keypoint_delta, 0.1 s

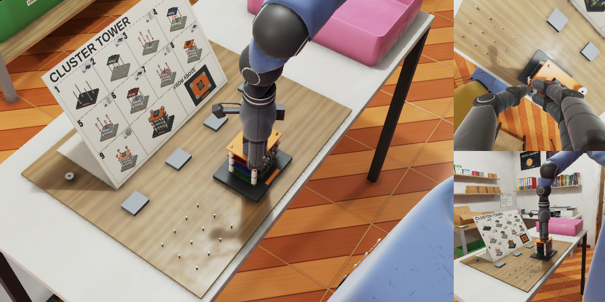R 57 951 746, 0 100 4, 4 -4 100, 7, tips 0 -14 176, 15 13 178, -15 16 177. Camera 1088, 0 78 62, 100 0 0

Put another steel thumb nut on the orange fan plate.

R497501501499500506508500492t500504498i500498499m500496499
